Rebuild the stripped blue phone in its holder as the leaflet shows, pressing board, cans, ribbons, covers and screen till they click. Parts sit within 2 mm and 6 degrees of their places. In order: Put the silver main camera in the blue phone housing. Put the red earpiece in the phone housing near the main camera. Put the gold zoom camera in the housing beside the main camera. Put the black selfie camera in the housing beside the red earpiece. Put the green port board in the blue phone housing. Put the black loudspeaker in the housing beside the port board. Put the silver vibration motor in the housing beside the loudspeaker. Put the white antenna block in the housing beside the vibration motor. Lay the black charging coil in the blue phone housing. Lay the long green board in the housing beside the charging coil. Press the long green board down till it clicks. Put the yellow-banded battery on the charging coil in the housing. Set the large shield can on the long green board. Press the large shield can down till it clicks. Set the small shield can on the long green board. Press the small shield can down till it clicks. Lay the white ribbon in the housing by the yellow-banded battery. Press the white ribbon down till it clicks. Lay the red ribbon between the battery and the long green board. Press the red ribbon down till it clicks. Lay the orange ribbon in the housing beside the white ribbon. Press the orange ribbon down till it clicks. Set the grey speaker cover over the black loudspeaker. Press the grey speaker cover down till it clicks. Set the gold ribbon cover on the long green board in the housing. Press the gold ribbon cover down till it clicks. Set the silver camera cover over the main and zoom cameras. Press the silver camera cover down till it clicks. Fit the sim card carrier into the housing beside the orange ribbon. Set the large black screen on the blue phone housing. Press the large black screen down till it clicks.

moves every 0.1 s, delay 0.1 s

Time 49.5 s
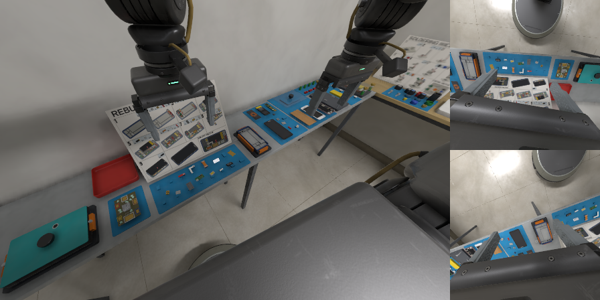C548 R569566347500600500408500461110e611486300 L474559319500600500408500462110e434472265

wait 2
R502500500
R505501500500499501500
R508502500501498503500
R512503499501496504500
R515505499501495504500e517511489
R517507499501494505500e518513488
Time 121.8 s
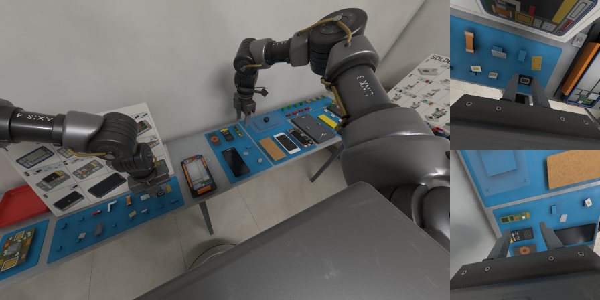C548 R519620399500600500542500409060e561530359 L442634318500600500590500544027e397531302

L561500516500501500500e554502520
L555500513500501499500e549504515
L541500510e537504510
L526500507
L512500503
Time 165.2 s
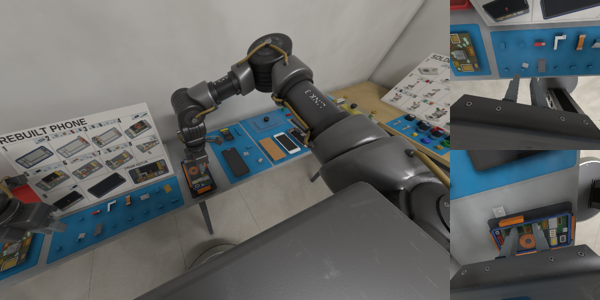C548 R472636346500600500541500409030e525540357 L378620284500600500599500515022e345528239

R501505500
R501507500
R501508500
R501509500
R501510500
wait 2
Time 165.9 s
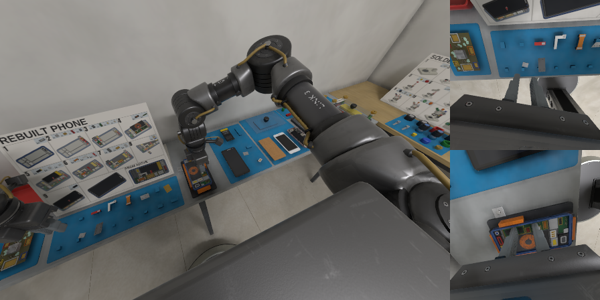C548 R471637346500600501541500409030e525541357 L378620284500600500599500515022e344528239

hold
R501511500
R501512500
R501513500
R501513500
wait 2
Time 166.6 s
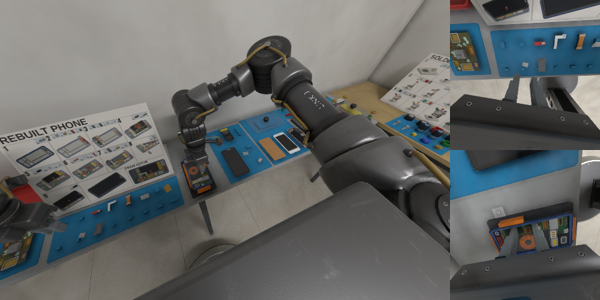C548 R471637346500600500541500409030e525541358 L378620284500600500599500515022e344528240

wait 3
R501508500
R501502500
R502491502
R503482505500500500540
R508481515500500500540
R515489527500500500540
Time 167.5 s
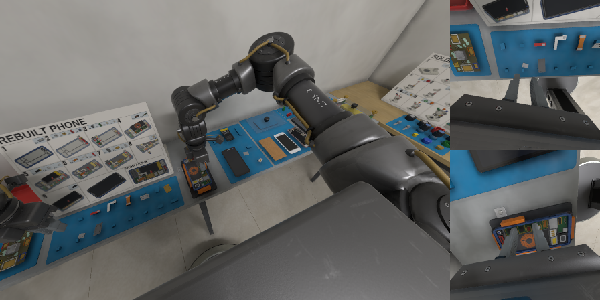C549 R472632347500600500541500409040e528537357 L378620284500600500599500515022e345527239

R522498542500500500540
R527503553500500500537e529499507
R530507558e526502506
R531509559e522505505
R531512559e518507504
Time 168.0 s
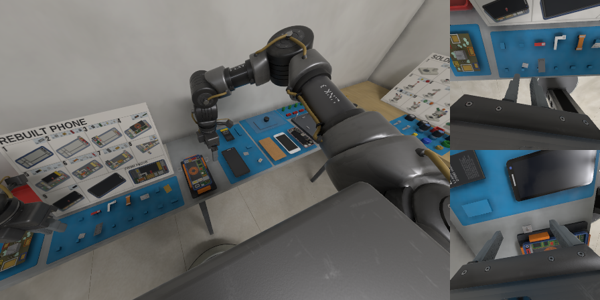C548 R484633369500600500541499409099e540538360 L378620284500600500599500515022e344528239

R530512558
R529511555
R525510549
R519508536
R512505523
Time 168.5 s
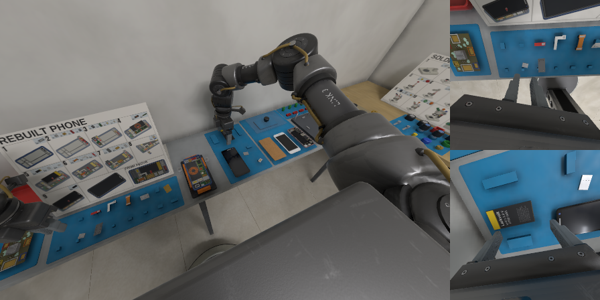C548 R498638395500600499541499409099e542543361 L378620284500600500599500515022e344528239

R505502511
hold
R500500500
hold
hold
hold
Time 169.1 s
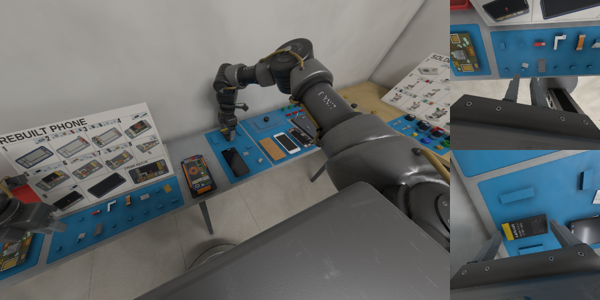C548 R501639400500600500541500409099e542544361 L378620284500600500599500515022e345528239

R499501500
R499503499
R499504499
R500505499
R500504500
R500503500
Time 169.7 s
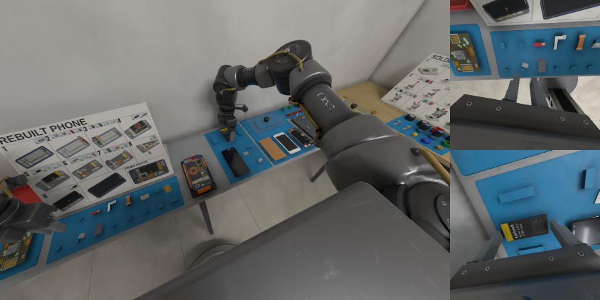C548 R500640399500600500541500409099e542544361 L378620284500600500599500515022e345528239

hold
hold
R501500500500500500491
hold
hold
R500500500500500500496
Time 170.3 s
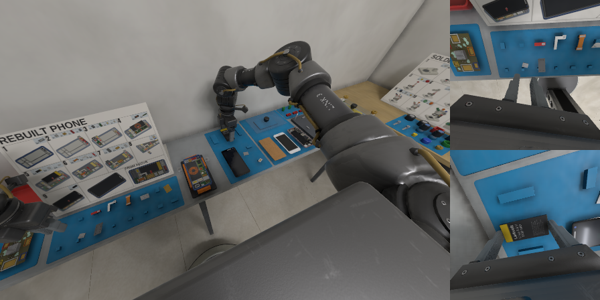C548 R501641399500600500541500409092e541545361 L378620284500600500599500515022e345528239

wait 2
R500495499
R498489497
R493483489
R487482478
R479487465
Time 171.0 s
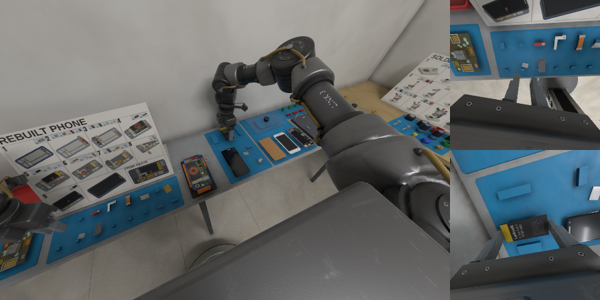C548 R498636395500600500541500409092e543541360 L378620284500600500599500515022e344528239

R473494456e494492498
R468499448e487493497
R466499447
R466499445
R466500445
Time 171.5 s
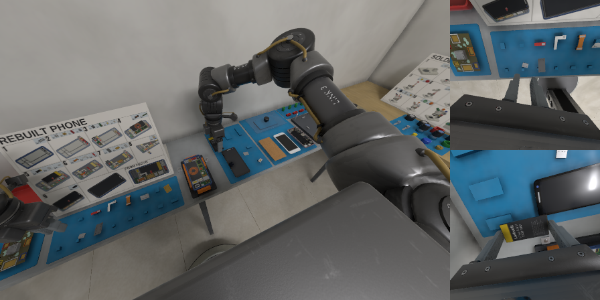C548 R483634372500600500541500409092e537538359 L378620284500600500599500515022e345528239

R467500445
R467500447
R470500451e468500490
R473500456
R480500468
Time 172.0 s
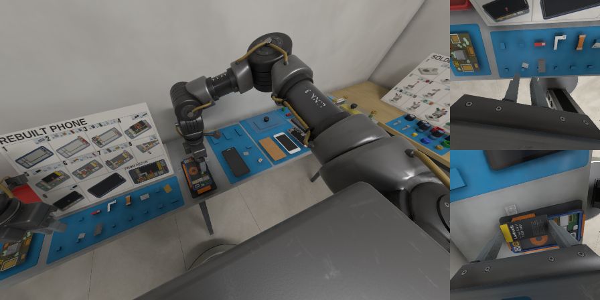C548 R467634348500600500541500409092e522539355 L378620284500600500599500515022e345528239

R487500479
R495500491
hold
hold
R500500500
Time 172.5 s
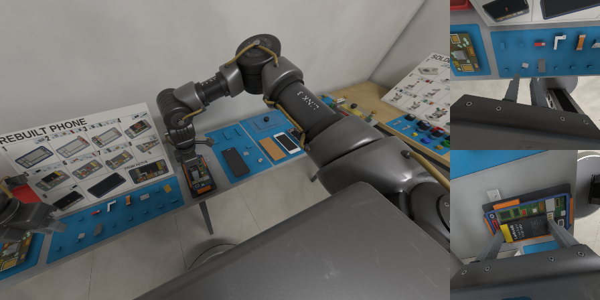C548 R464634342500600500541500409092e518540354 L378620284500600500599500515022e345528239

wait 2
R500500500500500501500
R500501500
R500503500
R500504500
R500504500
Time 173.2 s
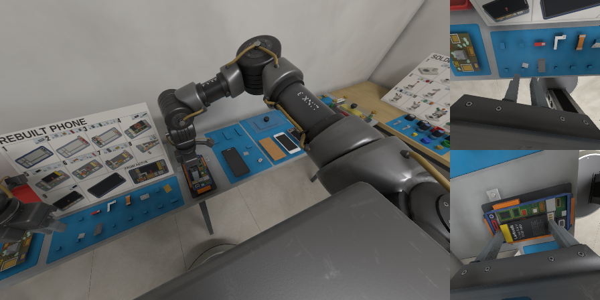C548 R463635342499600500541500409092e518540354 L378620284500600500599500515022e345528239

hold
R501501499
hold
hold
hold
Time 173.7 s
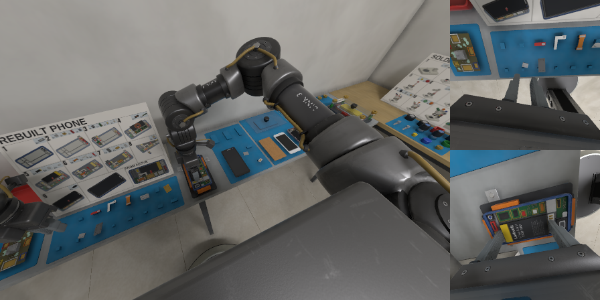C548 R464636342500600500541500409092e518541354 L378620284500600500599500515022e345528239

hold
hold
hold
hold
R500500500500500500510
R500500500500500500505
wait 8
R501495500
R502491501500499500460
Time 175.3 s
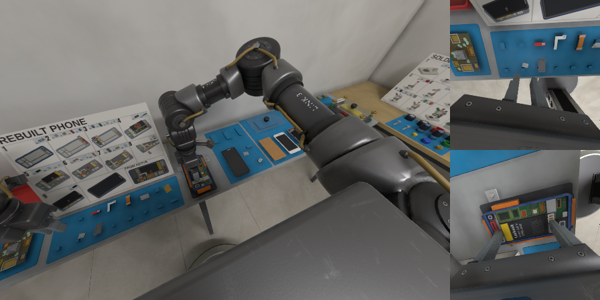C548 R464636342500600500541500409097e518541354 L378620284500600500599500515022e345528239

R509489504500494500460
R518492508500488500460
R533496515500479500460
R545499521500471500460e544489512
R555500526500465500472e551488511
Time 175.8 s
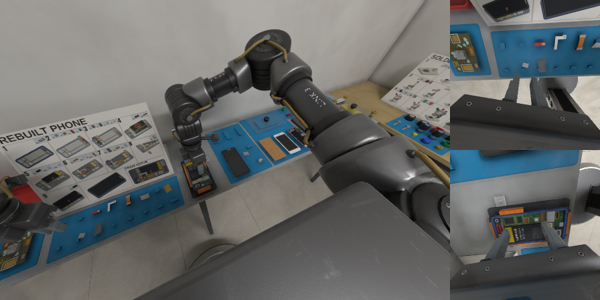C548 R473632346500600500558500419051e530537357 L378620284500600500599500515022e345528239

R558500527500462500500
R559500527500461500500
R559500527500461500500
R558500527500461499500
R558500527500461499500e551491496
